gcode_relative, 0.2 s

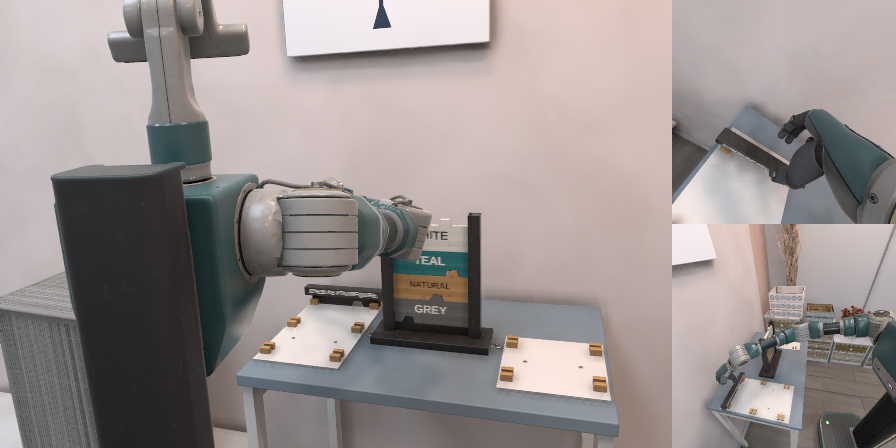R 751 -43 912, 0 0 -100, 99 -14 0, 45, tips 15 17 125, 24 77 125, 6 76 126, -10 40 66, -21 39 59. Base. Camera -635 -345 1371, 95 21 -24, 20 -98 -6

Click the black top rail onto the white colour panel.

G91 G1 X0.3 Y-2.7 Z-13.0
